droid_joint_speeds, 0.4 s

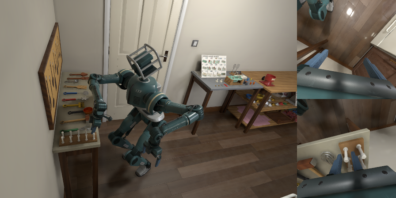R joints 103 -3 -100 74 91 -85 98, 499 69 50, 23 -10 -97, 38 93 0, 28. L joints 19 114 -27 114 109 -76 12, 317 471 57, 0 0 -100, 0 100 0, 110. Torso joints 240. Base. Camera 907 923 961, -61 -58 -54, -75 64 15

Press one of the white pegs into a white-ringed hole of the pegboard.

[-0.02, 0.00, -0.01, 0.00, -0.02, 0.02, 0.01, 0.74, 0.00, 0.00, 0.00, 0.00, 0.00, 0.00, 0.00, 0.00, 0.000, 0.000, 0.000, 0.000]
